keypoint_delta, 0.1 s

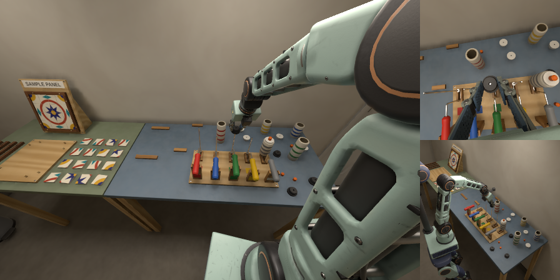R 129 436 516, -3 89 45, 100 0 7, 35. Base. Camera 676, 0 71 70, 100 0 0

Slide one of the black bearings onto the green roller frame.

R500547499511501499489502497 B500500500
